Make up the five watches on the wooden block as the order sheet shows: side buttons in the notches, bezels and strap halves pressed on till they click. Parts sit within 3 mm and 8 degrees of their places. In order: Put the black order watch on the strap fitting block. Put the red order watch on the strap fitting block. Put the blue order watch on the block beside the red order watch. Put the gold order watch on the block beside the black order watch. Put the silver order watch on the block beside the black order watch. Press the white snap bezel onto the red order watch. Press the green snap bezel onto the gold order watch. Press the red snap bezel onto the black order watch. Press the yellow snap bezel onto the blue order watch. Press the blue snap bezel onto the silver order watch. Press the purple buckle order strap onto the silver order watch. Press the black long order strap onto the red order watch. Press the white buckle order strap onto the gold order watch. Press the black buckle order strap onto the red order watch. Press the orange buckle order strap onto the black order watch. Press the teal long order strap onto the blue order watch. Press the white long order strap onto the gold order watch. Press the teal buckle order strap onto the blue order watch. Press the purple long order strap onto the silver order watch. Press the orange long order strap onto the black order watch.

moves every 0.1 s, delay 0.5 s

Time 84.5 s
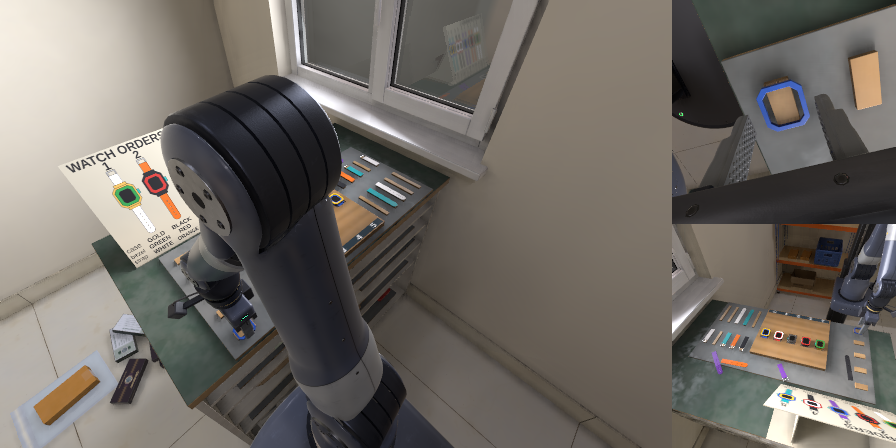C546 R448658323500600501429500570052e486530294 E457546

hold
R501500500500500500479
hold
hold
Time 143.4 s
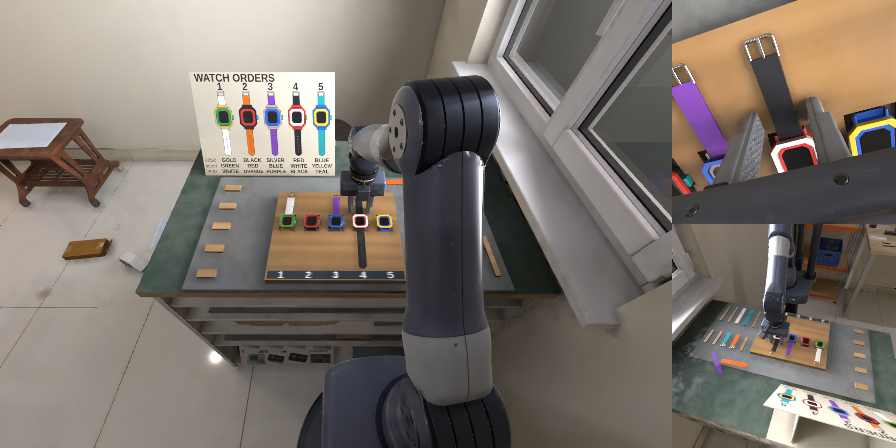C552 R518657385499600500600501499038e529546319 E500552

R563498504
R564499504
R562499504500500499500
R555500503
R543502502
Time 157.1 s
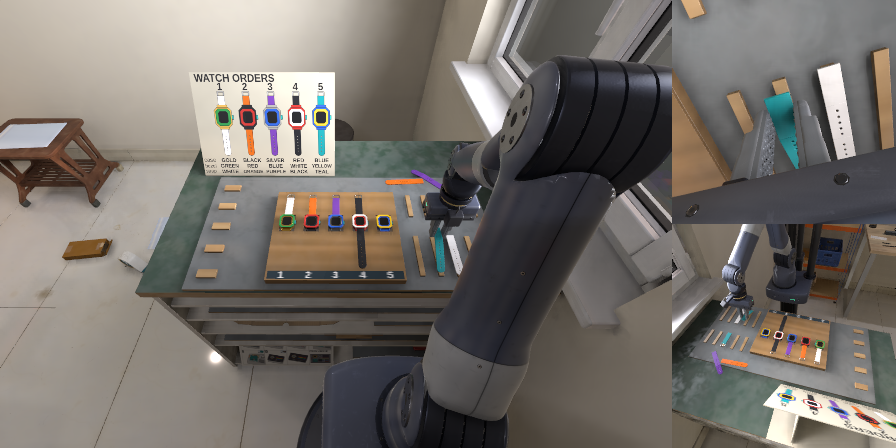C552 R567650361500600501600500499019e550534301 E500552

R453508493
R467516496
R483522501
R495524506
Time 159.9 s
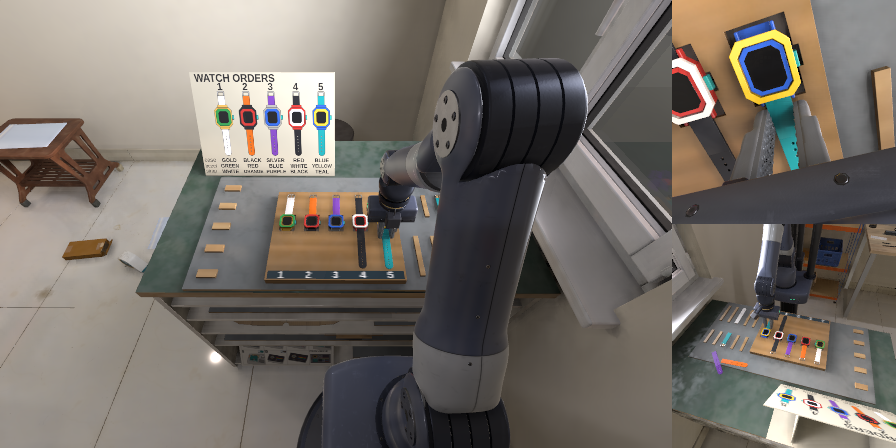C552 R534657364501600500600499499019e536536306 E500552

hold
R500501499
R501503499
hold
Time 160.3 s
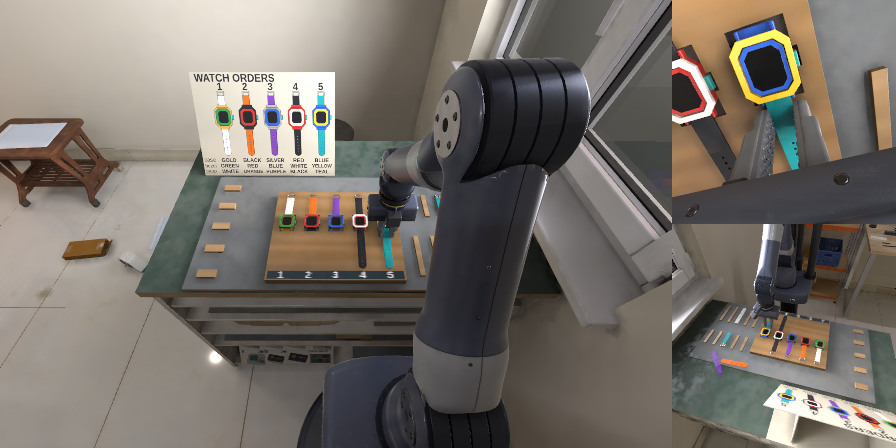C552 R534656364501600500600499499019e536536306 E500552

hold
hold
hold
R500500500500500500519
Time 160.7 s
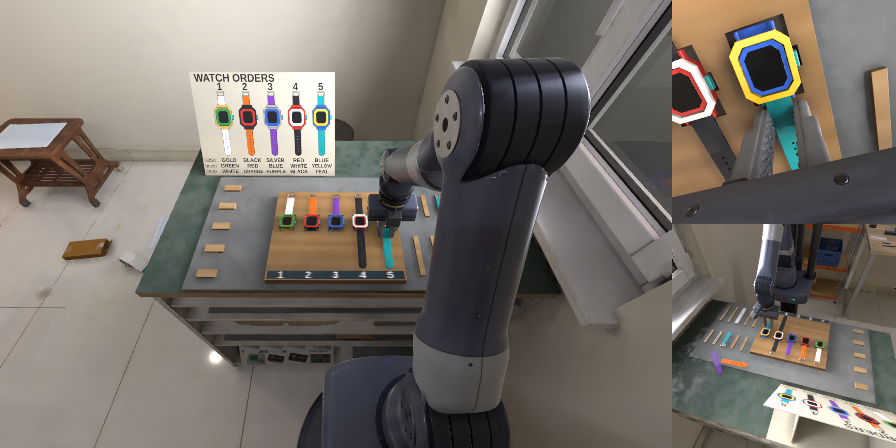C552 R534656364501600500600499499019e536536306 E500552

hold
hold
R500500499
hold
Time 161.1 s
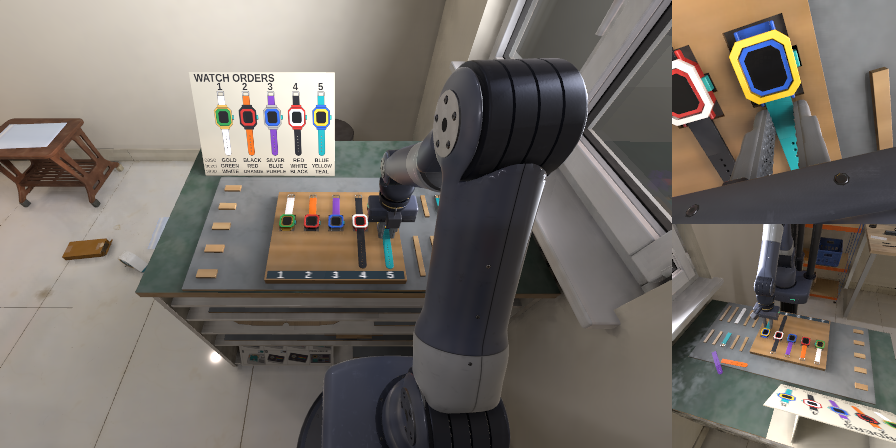C552 R534657364501600500600499499019e537536306 E500552

hold
R503488499
R510478499
R529482498
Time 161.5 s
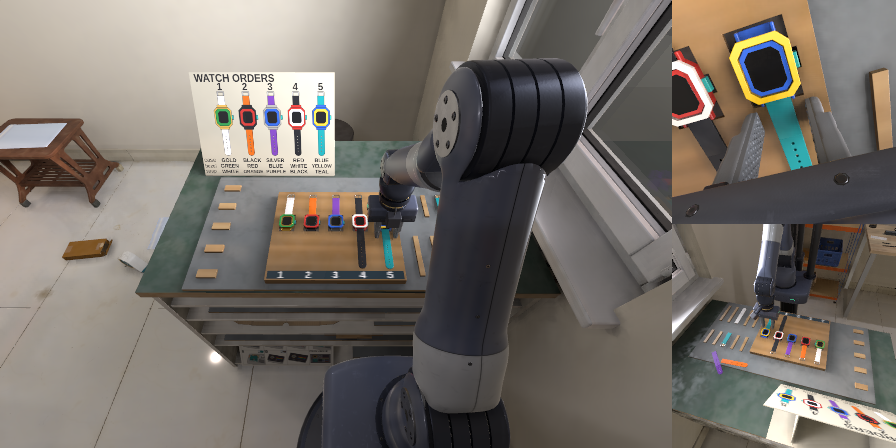C552 R534657364501600500600499499038e536536306 E500552

R548492497
R558497496
R560499496
R556500496500500500500
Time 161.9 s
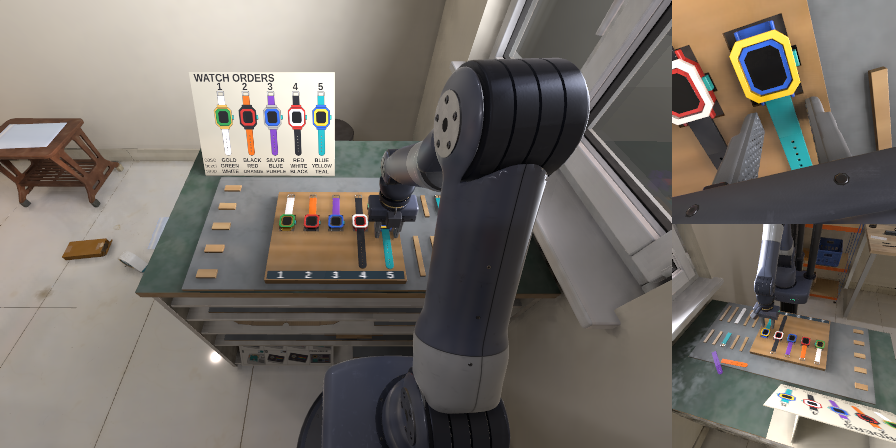C552 R535655364501600500600499499038e537535305 E500552

R550500497
R540501497500500500500
R529503498
R516502498
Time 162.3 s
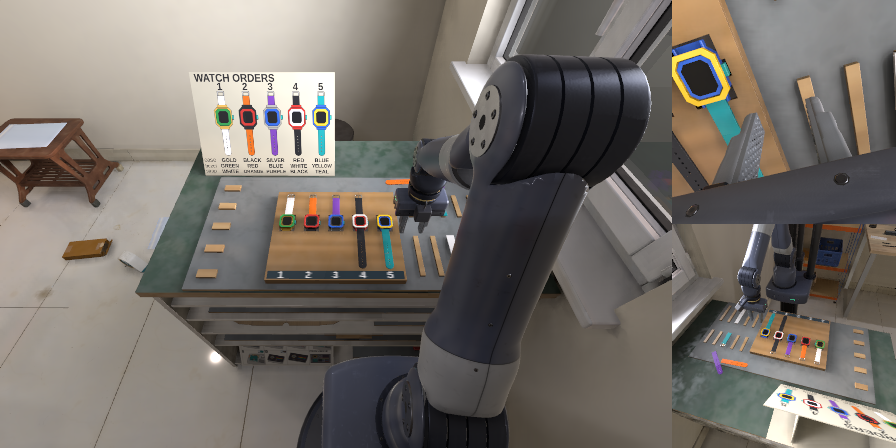C552 R553650363500600500600500499038e544533301 E500552

hold
hold
R500500500
R500502500500500500496
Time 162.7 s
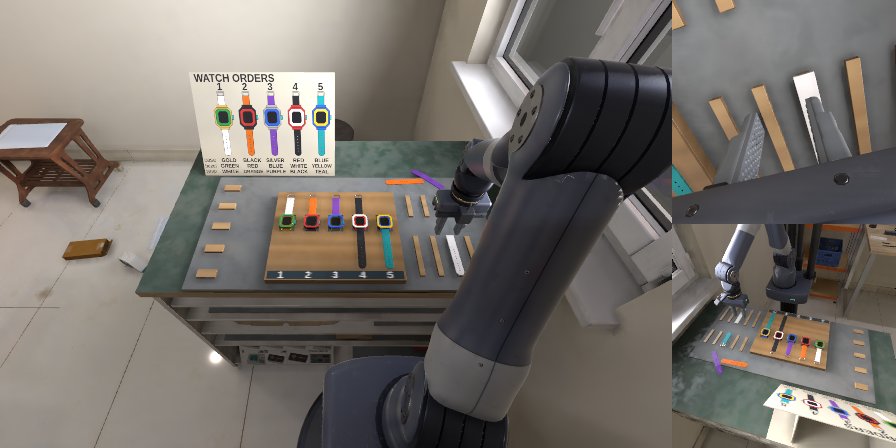C552 R574650361500600500600500499038e553535302 E500552

R500512500
R500522499500500499500
R500521499
R500514499
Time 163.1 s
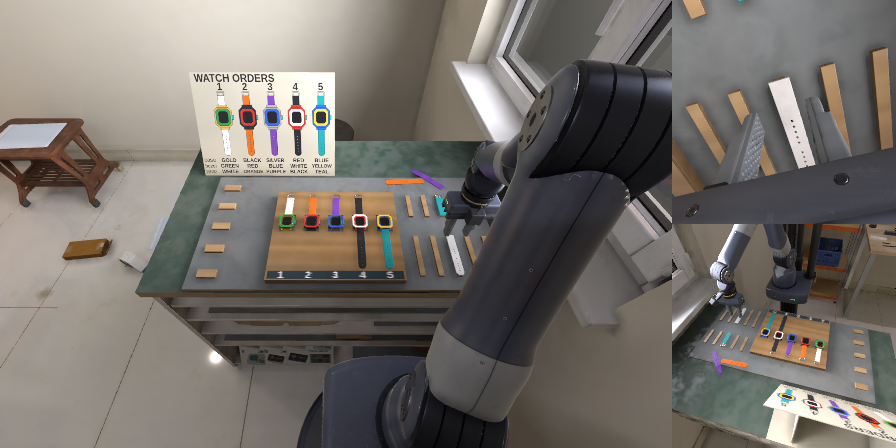C552 R578651361500600500600500499038e555536302 E500552

R500507499
hold
hold
R500499499501500500477
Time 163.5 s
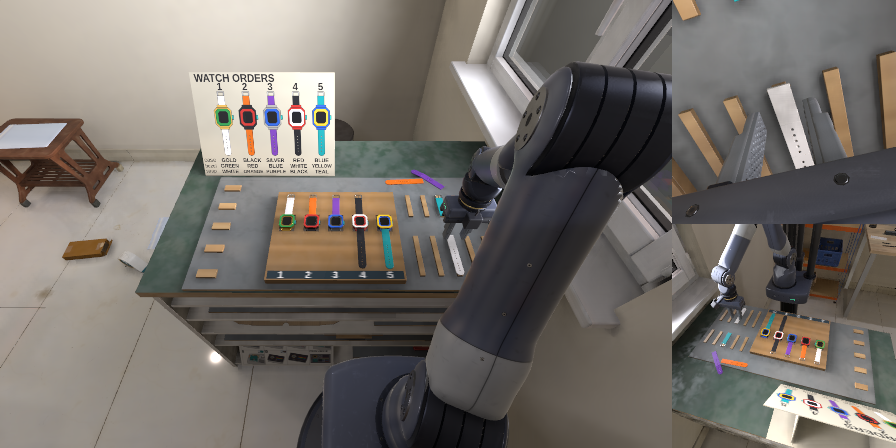C552 R578656361500600500600500499034e556537305 E500552

hold
hold
hold
hold
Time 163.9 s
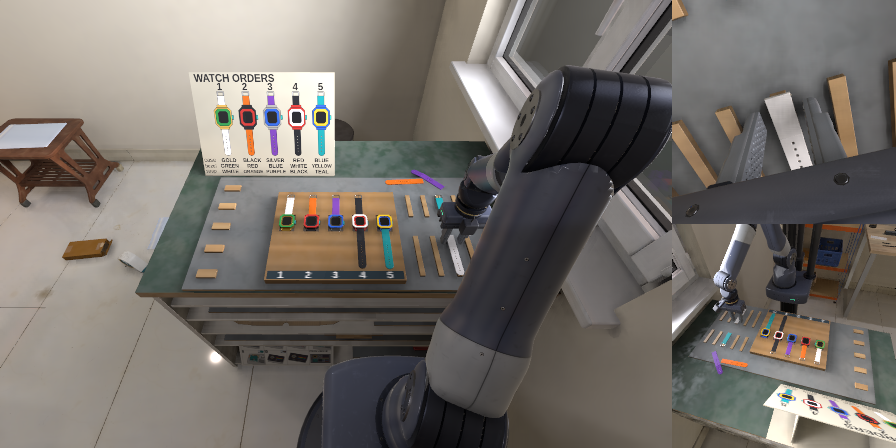C552 R578660361501600500600499499034e557539308 E500552

hold
hold
hold
hold
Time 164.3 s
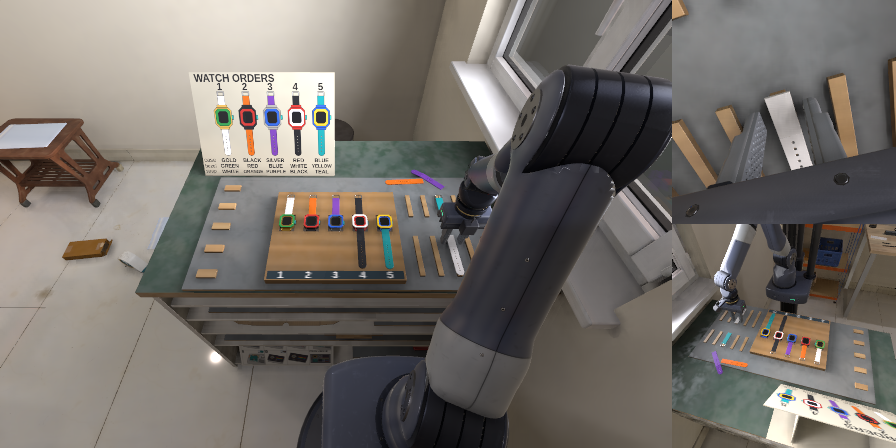C552 R578660361501600501600499499034e557539307 E500552

hold
R500490499
R500480499
R500474500
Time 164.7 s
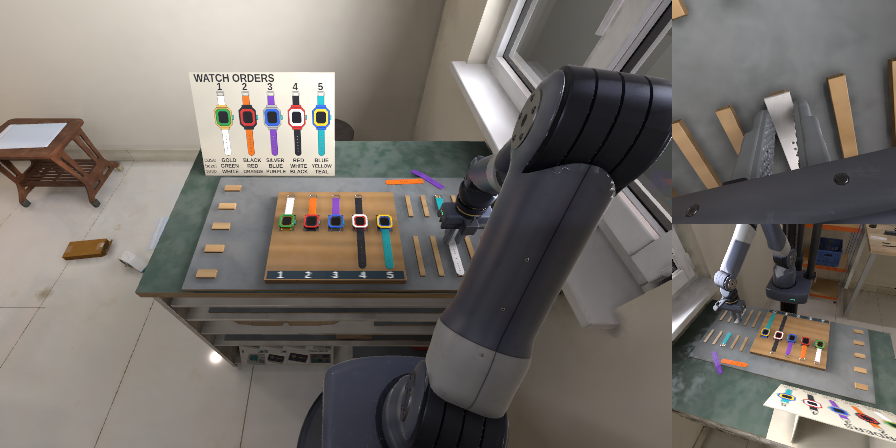C552 R578660361501600501600499499019e557539307 E500552

R500474500
R500466500
R496458499
R477462498
R457473498
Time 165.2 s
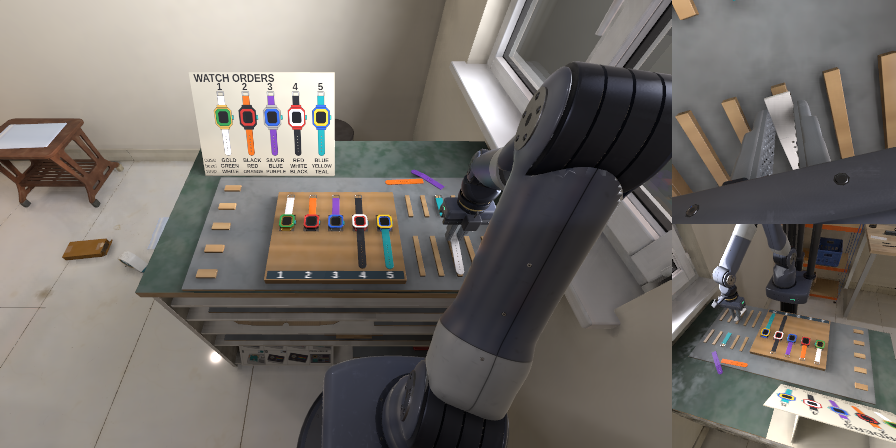C552 R578654361501600501600499499019e556537305 E500552

R443485498
R438496497499500501500
R437500497
R437501497
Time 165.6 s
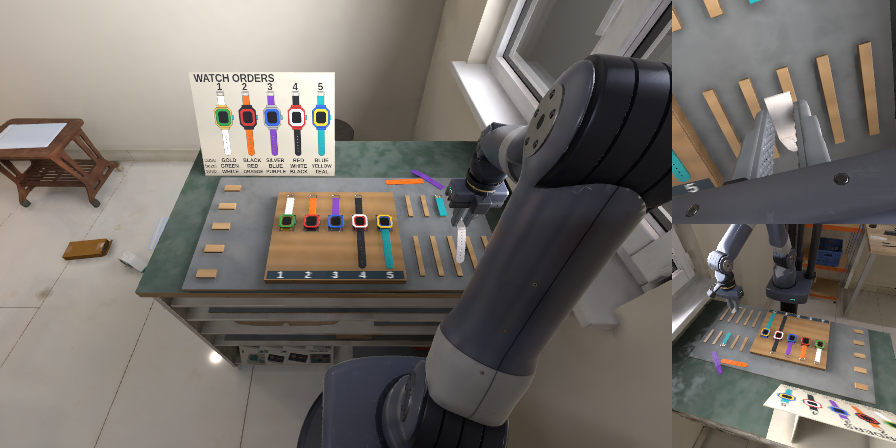C552 R576639361501600501600499499019e552532296 E500552

R437500497
R437500497
R437500498
R437500498
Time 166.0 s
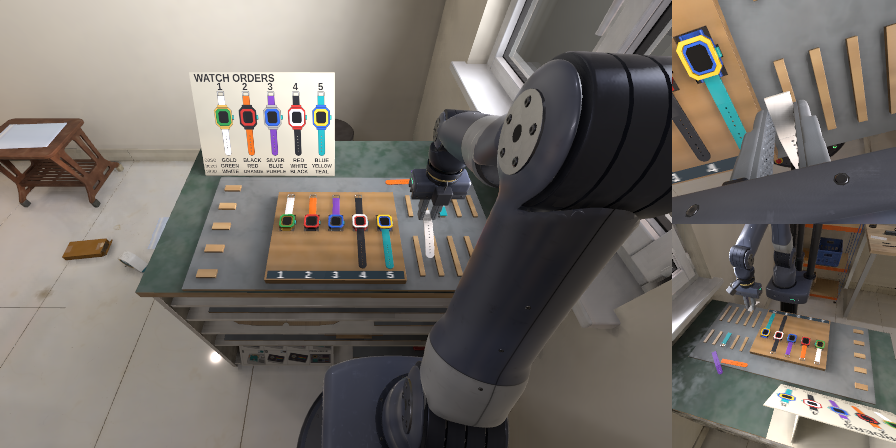C552 R552633360501600500600499499019e543529290 E500552

R437500498
R437501497499500501500
R437501497
R437501498
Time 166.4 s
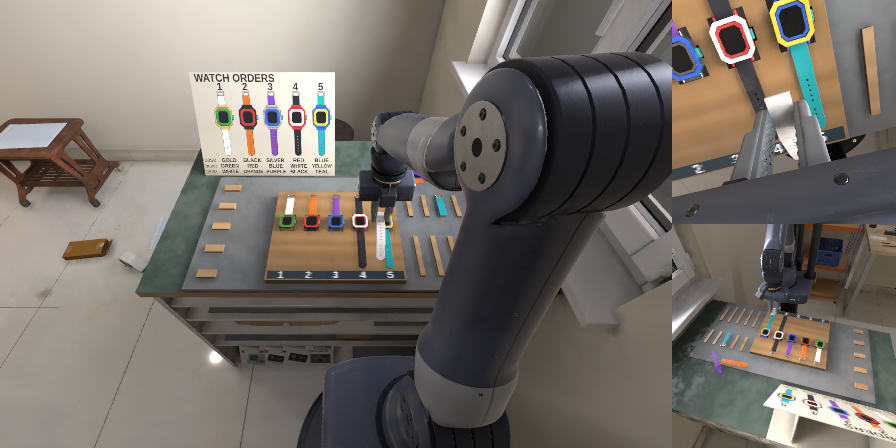C552 R524633359501600500600499499019e535528289 E500552

R441501498
R447503498
R463513499
R480523500
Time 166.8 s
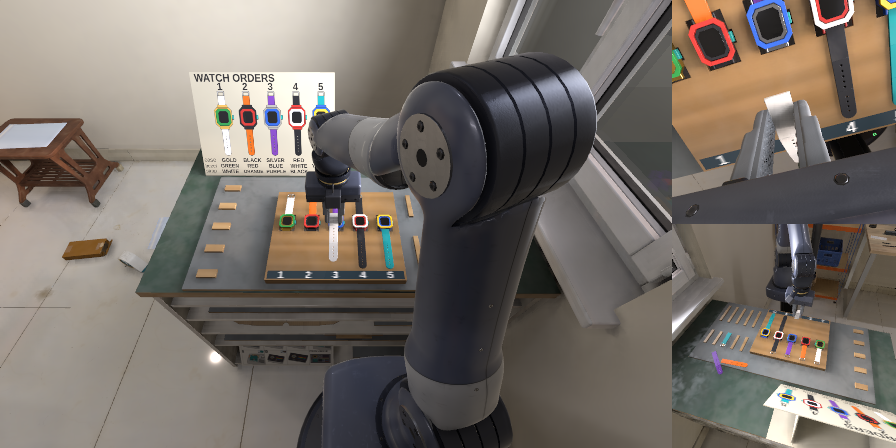C552 R496633359501600500600499499019e526530292 E500552

R493527503
R499526506
R501523510
R501521512
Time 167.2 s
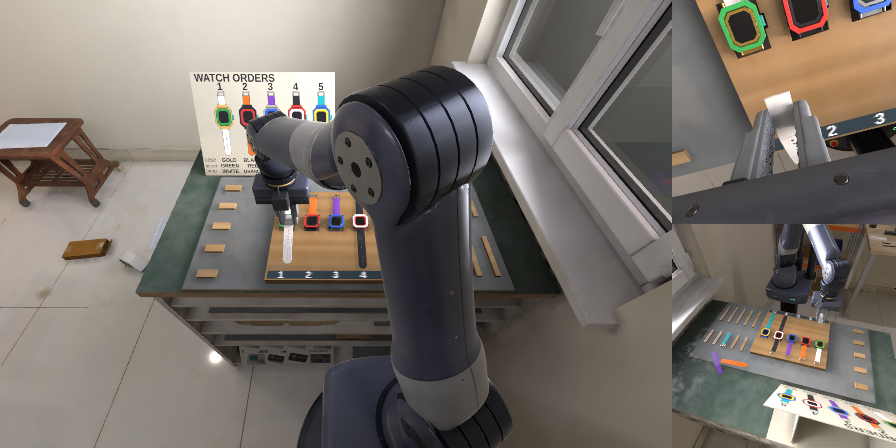C552 R472635358501600500600499499019e515535296 E500552

R501518511
R501513509
R502506505
R502501501
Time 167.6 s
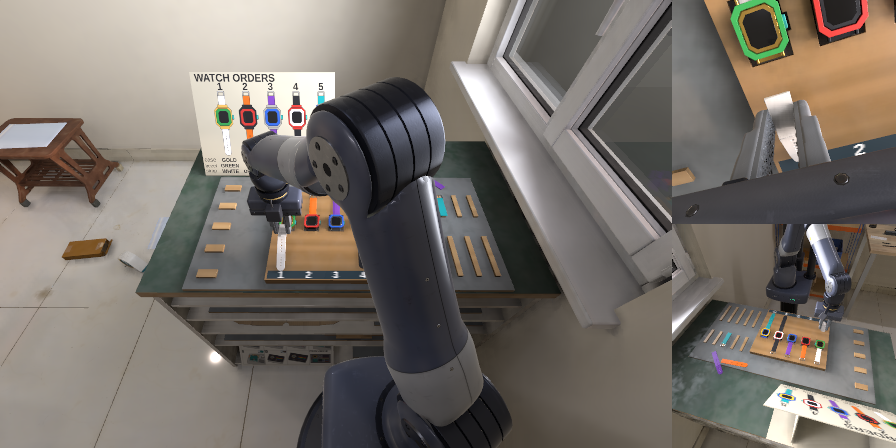C552 R468646360500600499600500499019e509539302 E500552

hold
hold
hold
hold
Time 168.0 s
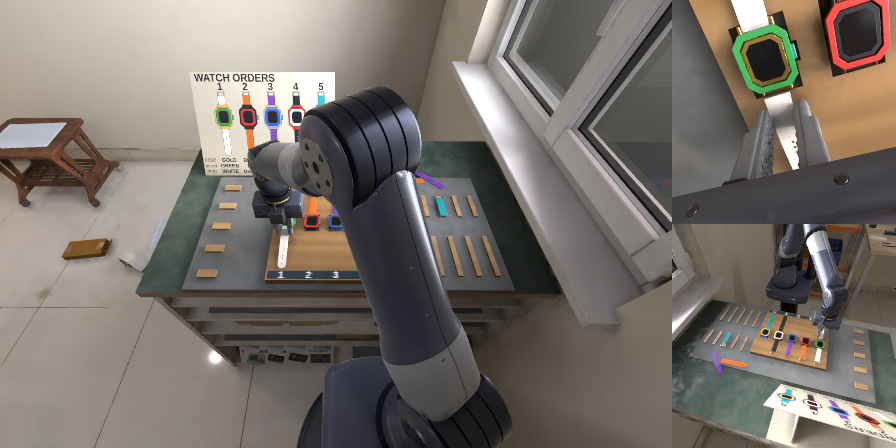C552 R468654365500600499600500499019e506544308 E500552

hold
R502499499
hold
R501499499
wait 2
R500503500
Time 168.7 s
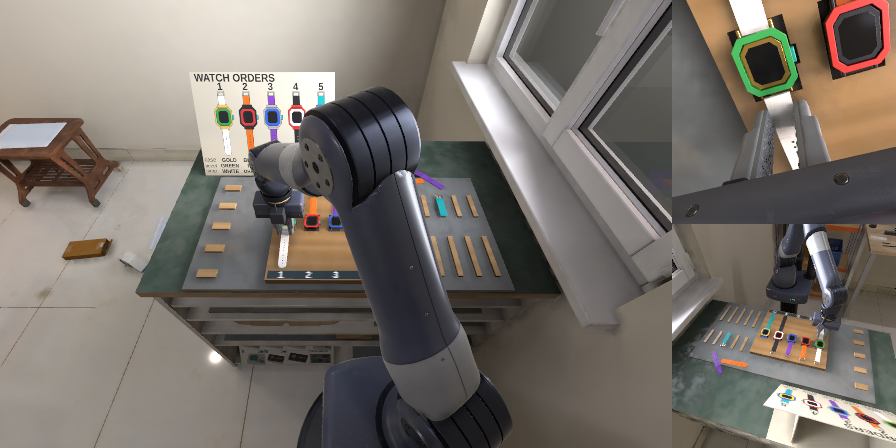C552 R468654365500600499600500499019e506544308 E500552

R500507500500501499500
R500509500
R500508500
R501505500
hold
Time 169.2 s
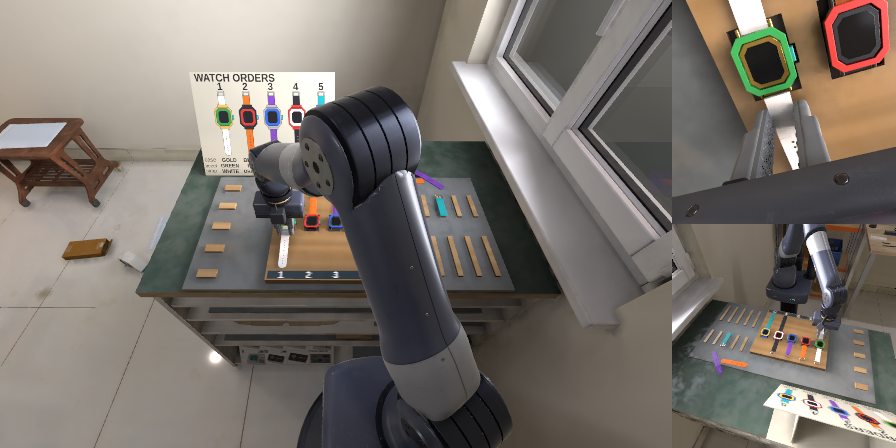C552 R468654365500600500600500499019e506544308 E500552

R501500500500500501500
R501496500
hold
R502497499
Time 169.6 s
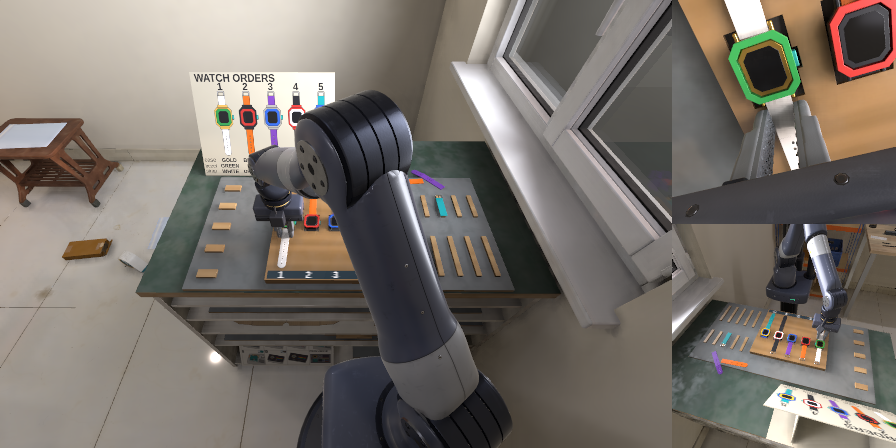C552 R468657365501600500600499498019e505546310 E500552

hold
hold
hold
hold
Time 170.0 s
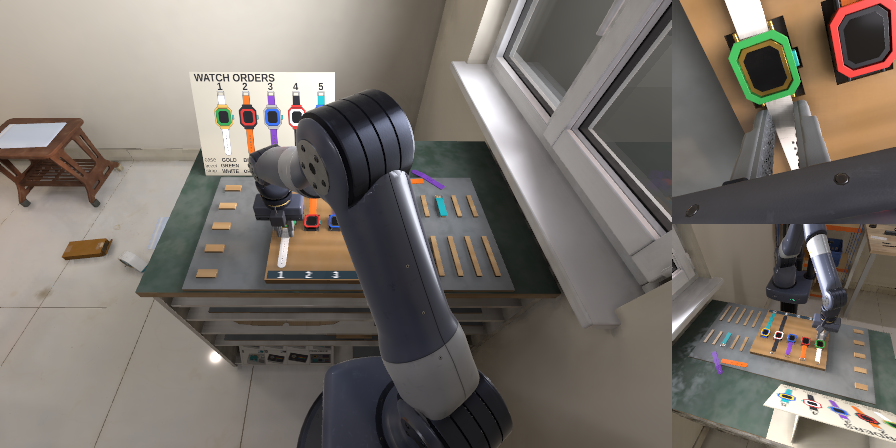C552 R468656365501600500600499498019e505546309 E500552

hold
hold
R500501499
R500502499
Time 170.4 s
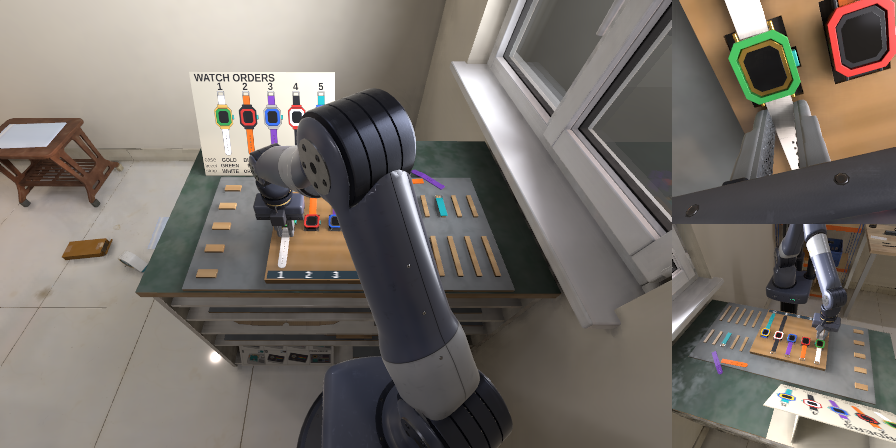C552 R468656365500600500600500498019e506545309 E500552

R501502499
hold
hold
hold
hold
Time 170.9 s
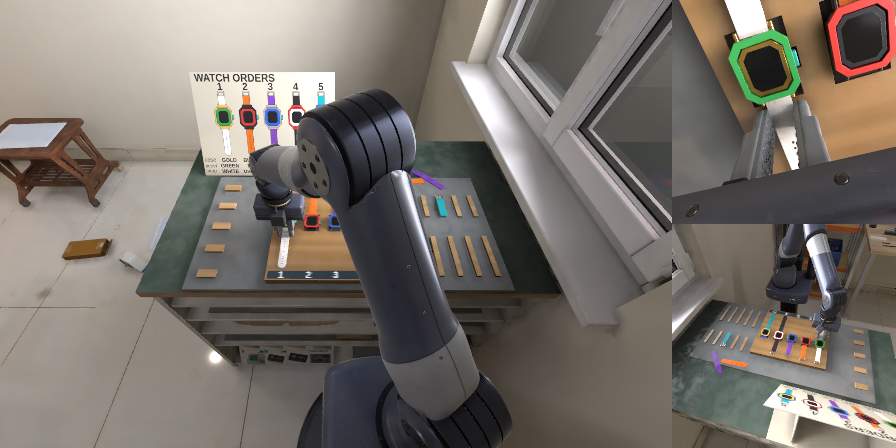C552 R468656365500600500600500498019e505546309 E500552

R501500499500500500519
hold
R501499499
hold
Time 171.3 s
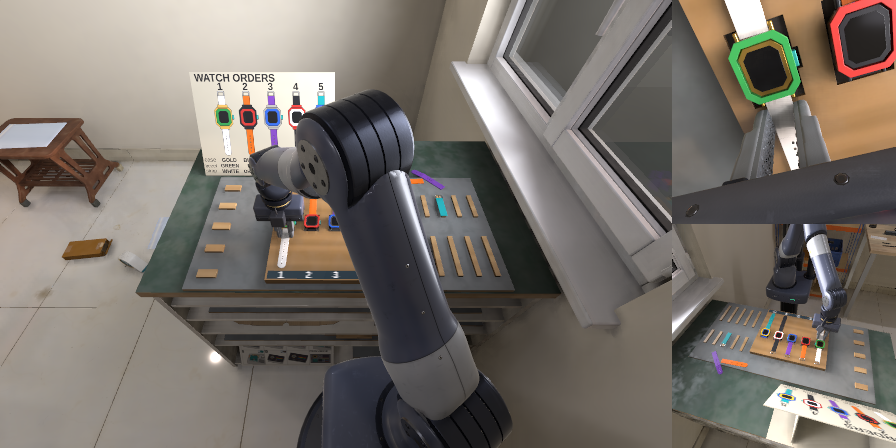C552 R468657365500600500600500498019e505546310 E500552

hold
hold
R505487500
R512477502
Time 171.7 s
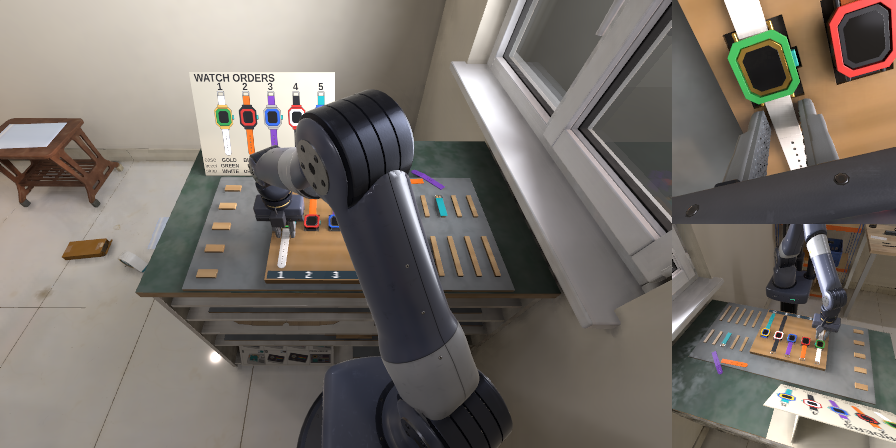C552 R468657365501600500600499498031e505546310 E500552

R530481506
R549493510
R559498513
R561499513
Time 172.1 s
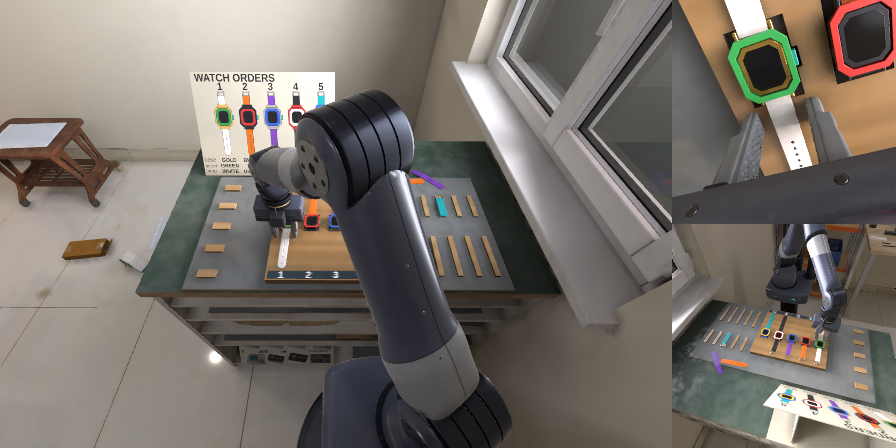C552 R468656365501600500600499498038e505546309 E500552

R562499513
R561499512
R561499512
R561500513
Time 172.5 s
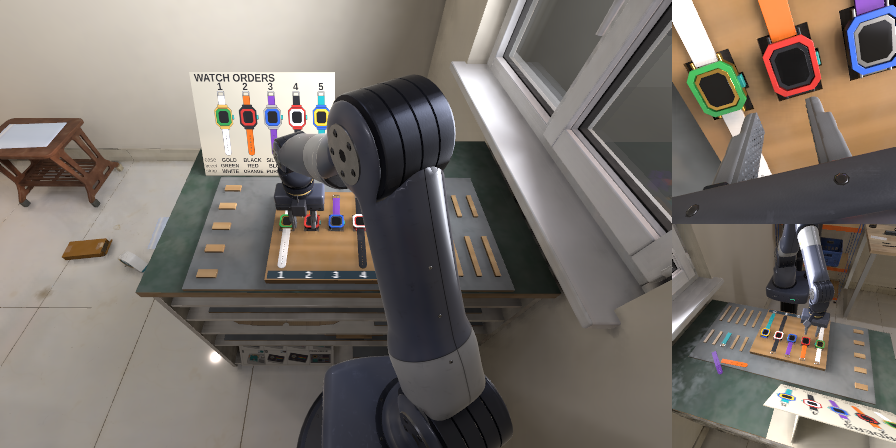C552 R484650368500600500600500498038e513541308 E500552

R561500513500499500500
R561500513
R562499513
R562499513
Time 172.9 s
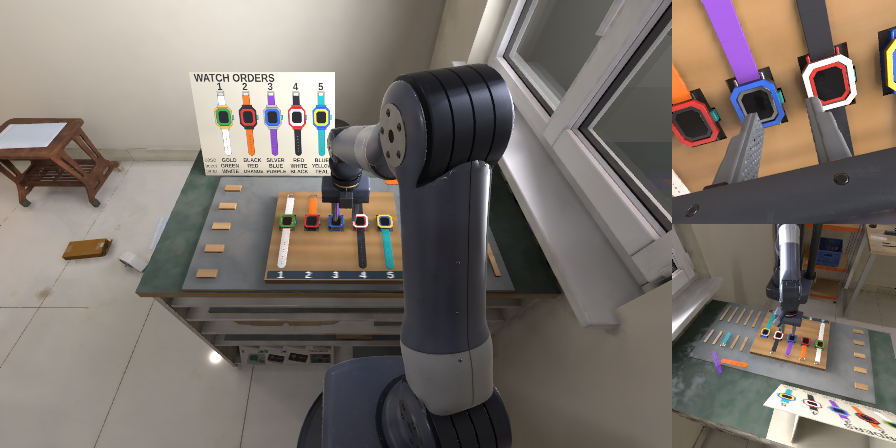C552 R510650374500600500600500498038e525539309 E500552

R560499513501500500500
R559500513
R554500512
R546500509
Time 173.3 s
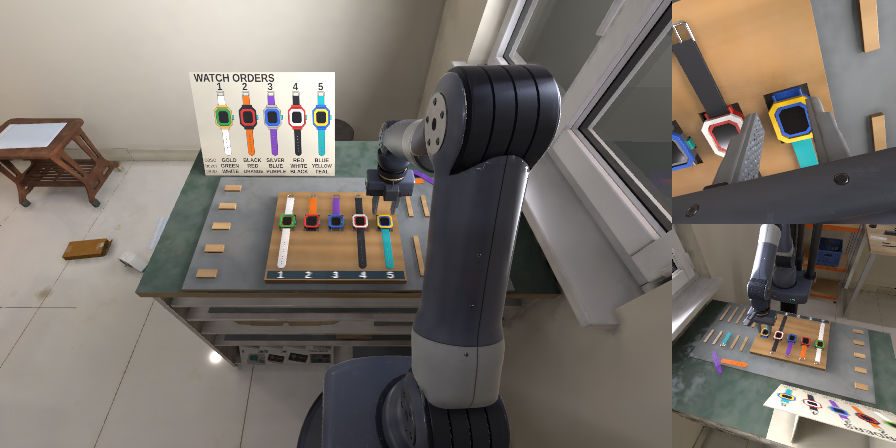C552 R537650379500600499600500499038e536540312 E500552

R537501507
R527502506
R514501503
hold
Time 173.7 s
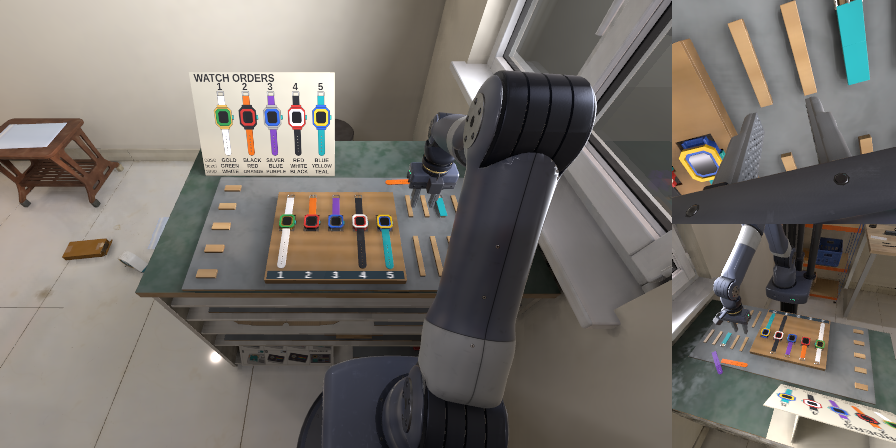C552 R563650385499600500600501499038e548543316 E500552

R500499499
hold
hold
hold
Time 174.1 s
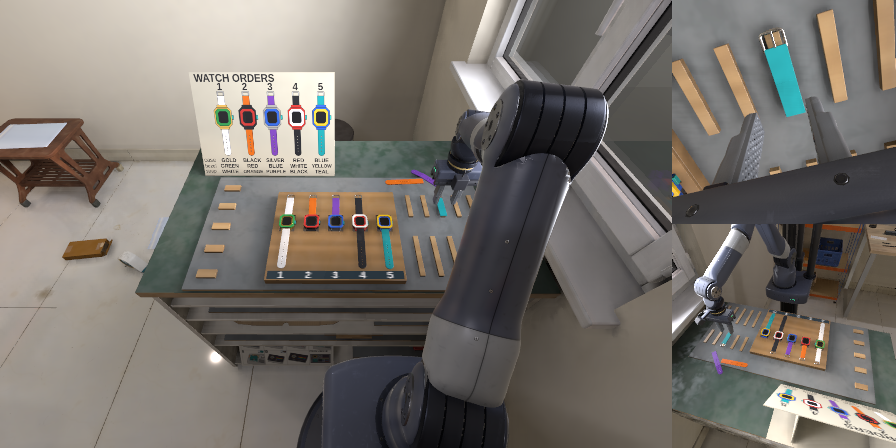C552 R578651388499600500600501499038e556547319 E500552

R499500500
hold
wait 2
R501511498500500500496
R501522497500500499500
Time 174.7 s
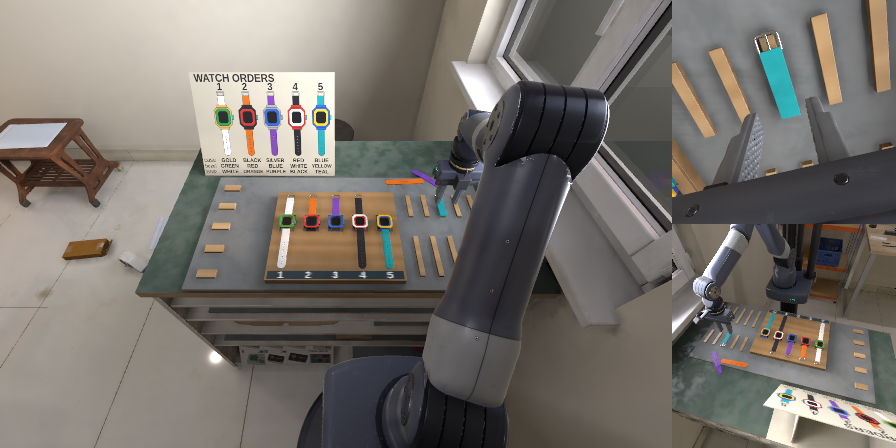C552 R578651388500600500600500499038e557548319 E500552

R501522498
R500514499
R500507498
hold
hold
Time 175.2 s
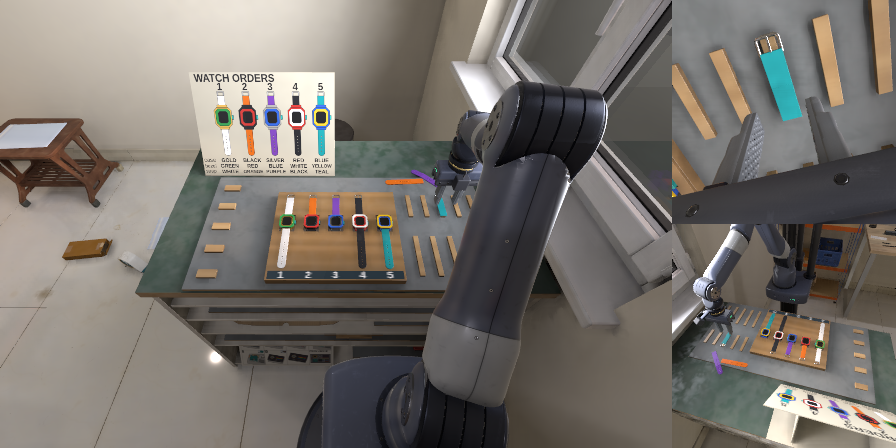C552 R578653388500600500600500499035e557548320 E500552

hold
R501499500501500500477
hold
R500499499
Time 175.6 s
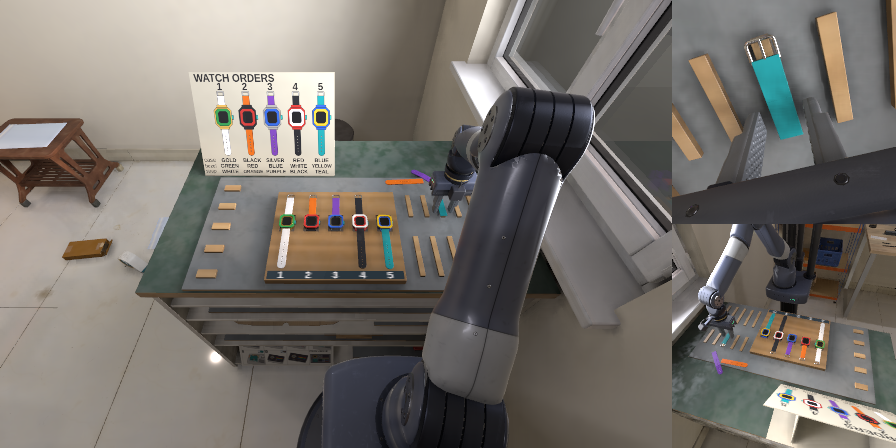C552 R578660388501600500600499499034e558551322 E500552

hold
hold
hold
hold
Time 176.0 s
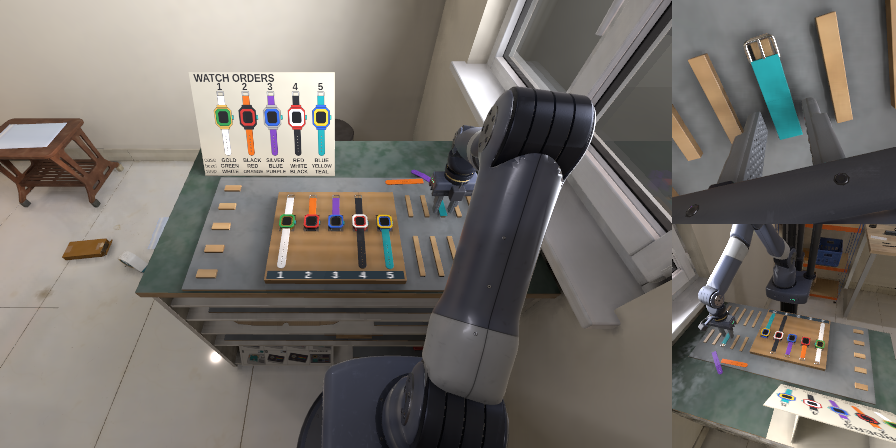C552 R578660388501600500600499499028e558551322 E500552

hold
R500489499
R499477499
R495466499
R486463499
R466472497
R447487495
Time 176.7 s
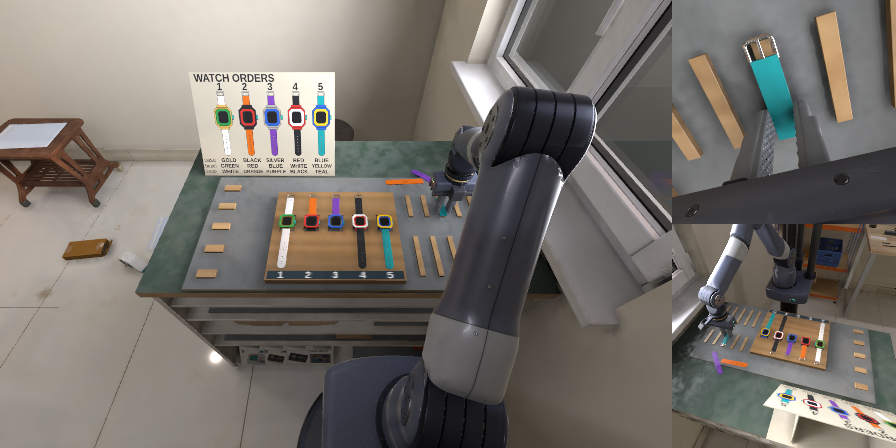C552 R578660388501600501600499499019e558551322 E500552

R438496494499500500500
R437499494
R442506495
R450513496
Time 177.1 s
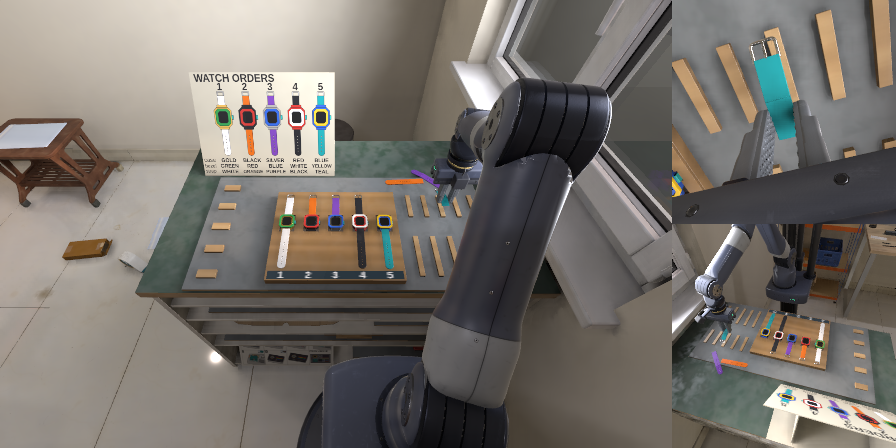C552 R575647388501600501600499499019e555545317 E500552

R467521496
R483523498
R494515499
R499504499500501501500
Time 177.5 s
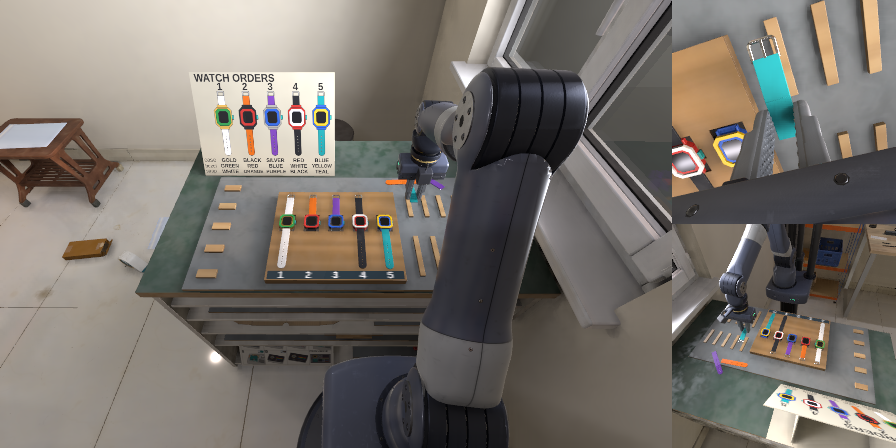C552 R550644386501600500600499499019e543541314 E500552

hold
hold
hold
hold
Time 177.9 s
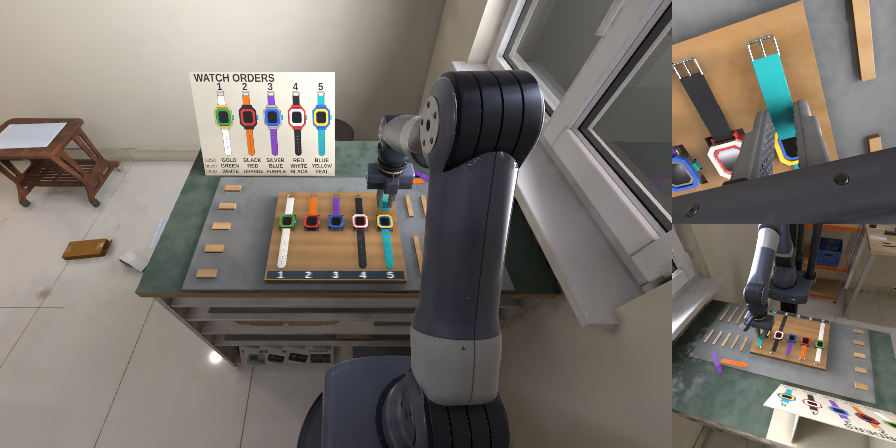C552 R535652385501600500600499499019e536543317 E500552

hold
R502499500
hold
hold
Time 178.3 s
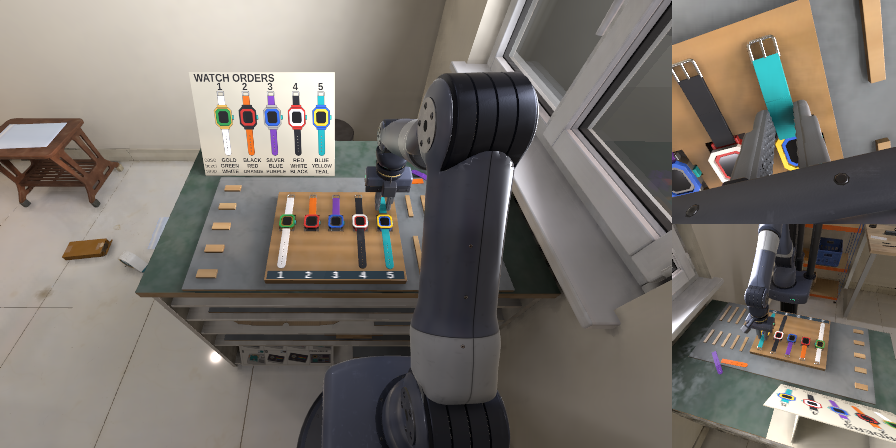C552 R534653385500600500600500498019e536544317 E500552

hold
R501504498
R502508498
R502510499
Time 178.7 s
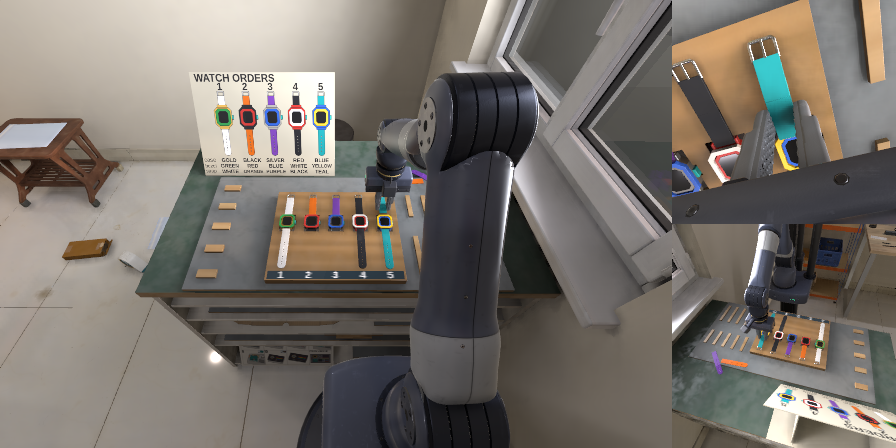C552 R534653385500600500600500498019e537544317 E500552

R501509499
R501505499
hold
R500499499500499499500
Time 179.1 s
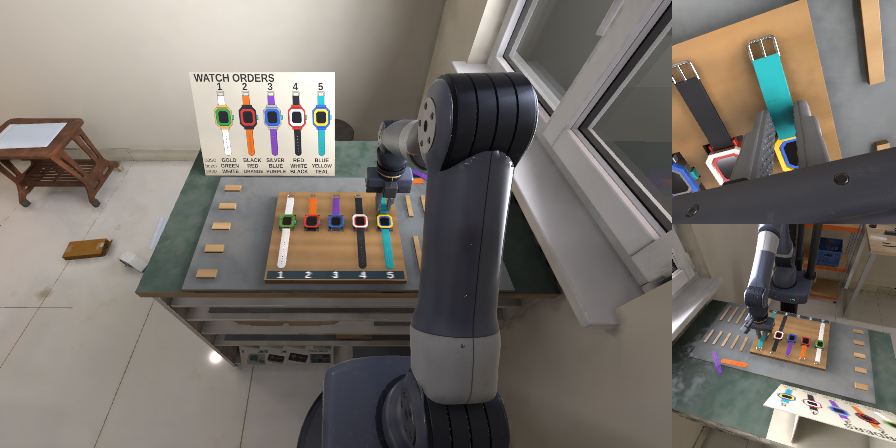C552 R535654385500600500600500498019e537544318 E500552

R500496499
hold
hold
hold
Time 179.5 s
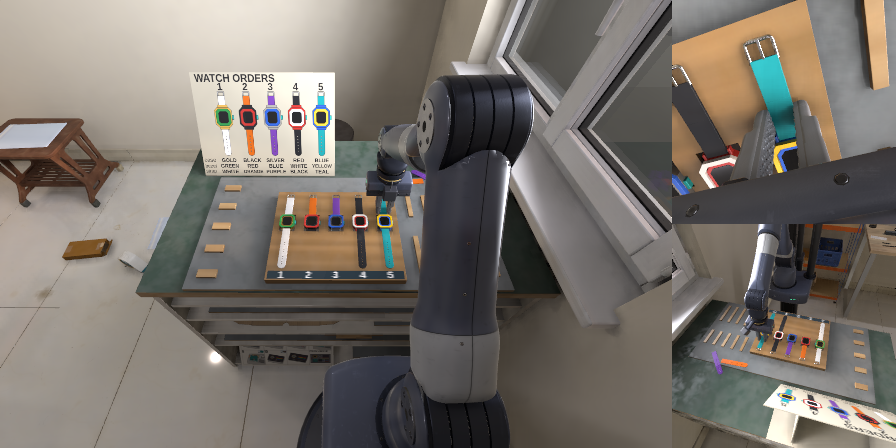C552 R535657385500600500600500498019e537545319 E500552

hold
hold
hold
hold
